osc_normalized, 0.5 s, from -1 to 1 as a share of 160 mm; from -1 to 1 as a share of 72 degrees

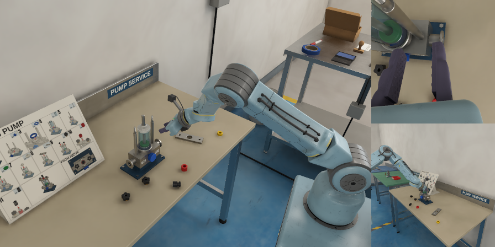R 705 -109 954, 78 1 -62, 2 -100 1, 32. Base. Camera 219 840 1752, 32 -74 -59, -90 -42 5

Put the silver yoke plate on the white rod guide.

[-0.049, -0.448, -0.301, -0.016, 0.278, 0.034, -0.61, 0.000, 0.000, 0.000]
